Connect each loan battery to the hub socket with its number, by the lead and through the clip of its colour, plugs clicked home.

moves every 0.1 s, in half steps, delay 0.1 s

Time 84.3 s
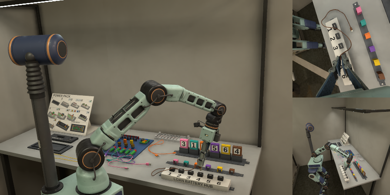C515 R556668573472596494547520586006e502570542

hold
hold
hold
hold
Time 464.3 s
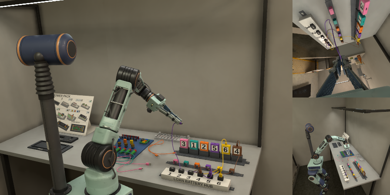C515 R532628617572558461549499587005e475556563

hold
hold
hold
hold
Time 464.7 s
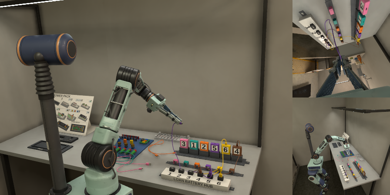C515 R532628617572558461549499587005e475556563

hold
hold
hold
hold
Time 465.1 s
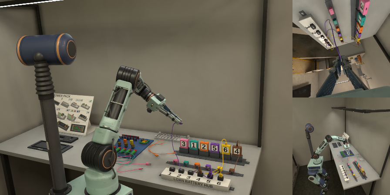C515 R532628617572558461549499587005e475556563

hold
hold
hold
hold
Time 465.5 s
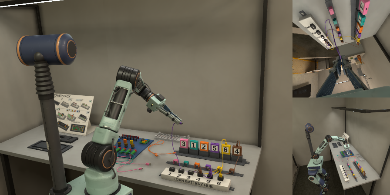C515 R532628617572558461549499587005e475556563

hold
hold
hold
hold
